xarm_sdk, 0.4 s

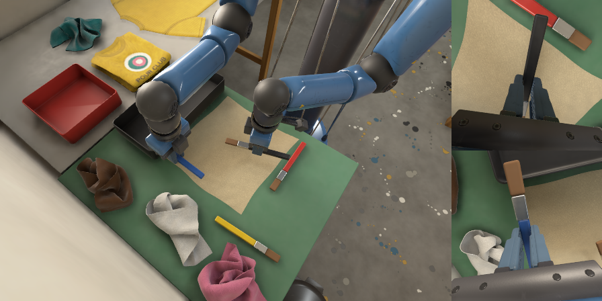R 592 -130 892, 0 -1 -100, -100 1 0, 15. L 422 24 856, 0 0 -100, 94 34 0, 15. Base. Camera 763 158 1503, -38 -28 -88, -60 80 1
right.set_servo_cartesian([592.0, -129.7, 892.4, 179.9, -0.3, -90.6])
right.set_gripper_position(138)
left.set_servo_cartesian([421.6, 24.3, 856.2, 179.9, -0.1, 110.0])
left.set_gripper_position(138)
base.move(0.0, 0.0, 0.0)

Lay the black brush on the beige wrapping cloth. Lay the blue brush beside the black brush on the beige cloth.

right.set_servo_cartesian([569.9, -115.2, 892.6, 179.8, -0.3, -90.6])
right.set_gripper_position(106)
left.set_servo_cartesian([398.6, -16.4, 851.9, 180.2, -0.3, 97.7])
left.set_gripper_position(106)
base.move(0.2, -0.2, 0.0)
